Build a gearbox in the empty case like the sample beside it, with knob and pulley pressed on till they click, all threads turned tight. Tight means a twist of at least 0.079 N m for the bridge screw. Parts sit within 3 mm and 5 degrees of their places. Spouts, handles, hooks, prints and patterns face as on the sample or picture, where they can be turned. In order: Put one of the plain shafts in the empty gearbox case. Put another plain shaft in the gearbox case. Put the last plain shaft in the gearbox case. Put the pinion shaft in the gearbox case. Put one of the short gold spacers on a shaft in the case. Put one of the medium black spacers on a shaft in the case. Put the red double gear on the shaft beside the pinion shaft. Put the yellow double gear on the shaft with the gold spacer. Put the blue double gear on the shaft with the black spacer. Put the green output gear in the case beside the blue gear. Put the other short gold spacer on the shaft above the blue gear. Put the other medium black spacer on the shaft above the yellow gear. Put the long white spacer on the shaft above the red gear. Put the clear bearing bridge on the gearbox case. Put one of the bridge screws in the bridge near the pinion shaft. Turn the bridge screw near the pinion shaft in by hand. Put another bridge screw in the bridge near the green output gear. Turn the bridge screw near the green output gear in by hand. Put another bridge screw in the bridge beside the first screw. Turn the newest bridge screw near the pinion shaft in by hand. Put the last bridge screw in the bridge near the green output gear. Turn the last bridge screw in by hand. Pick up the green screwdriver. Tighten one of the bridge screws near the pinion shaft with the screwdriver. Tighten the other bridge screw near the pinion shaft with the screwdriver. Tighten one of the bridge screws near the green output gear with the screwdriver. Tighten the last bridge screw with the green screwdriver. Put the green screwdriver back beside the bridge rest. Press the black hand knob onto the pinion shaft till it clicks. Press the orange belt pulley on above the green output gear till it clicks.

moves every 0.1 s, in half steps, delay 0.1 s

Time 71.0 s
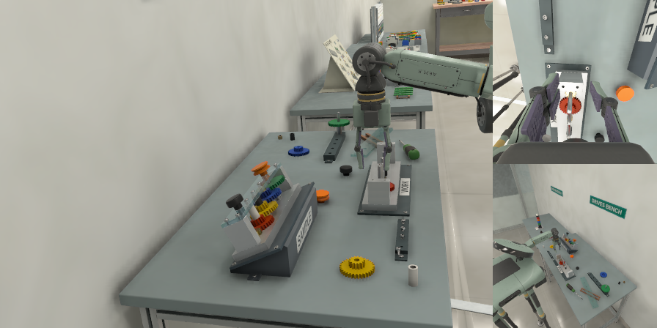C519 R564610540500600501404500526047e647573514

R461502401498502500500
R462502399
R461502401498502502500
R461502403498504502500
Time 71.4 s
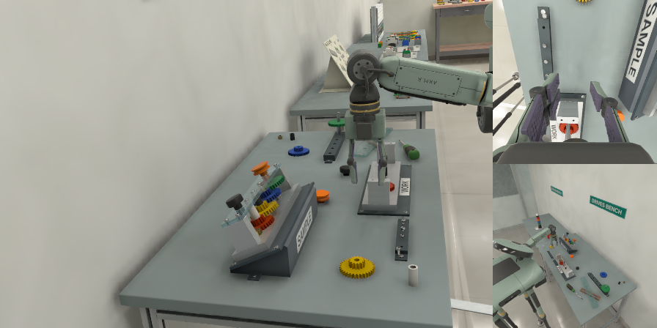C519 R555610518501600501404500528047e642576514

R461506403
R461516403498502502500
R462530407498502502500
R467544418
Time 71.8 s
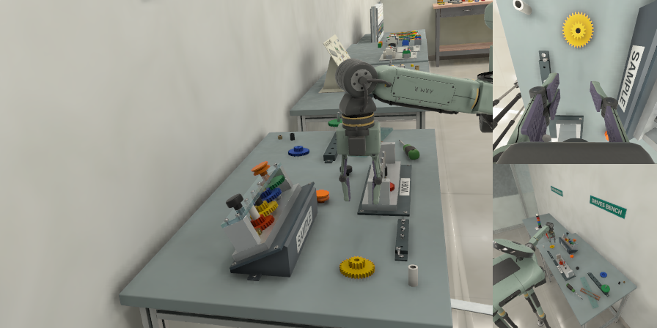C519 R547612497500600501404500530047e632577517

R472556433
R478566448
R482570461
R486560471
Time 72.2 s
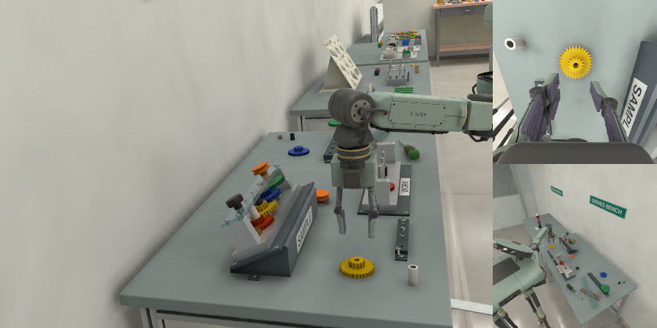C519 R542625484500600501405500530047e622583520

R493542483
R497522493
R498508498498502500500
hold
